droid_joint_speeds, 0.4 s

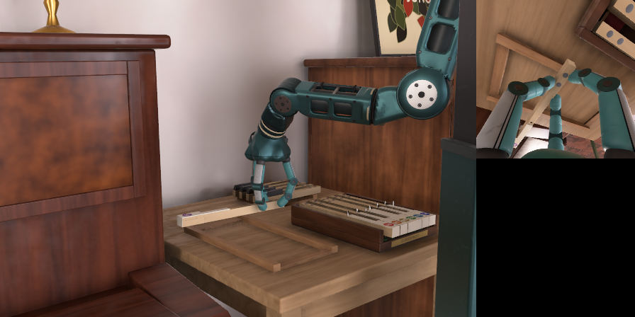R joints -60 7 89 -20 -61 -146, 311 330 70, -1 1 -100, -87 -50 0, 27, tips 0 -9 153, 24 14 153, -24 14 153. Torso joints 811. Base. Camera -845 481 371, 98 -7 -17, -8 -100 -2

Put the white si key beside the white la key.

[0.27, -0.06, 0.33, -0.13, -0.68, 1.21, 0.91, 0.000, 0.000, 0.000, 0.000, 0.000, 0.000, 0.000, 0.000, 0.000, 0.000, 0.000, 0.000, 0.000]
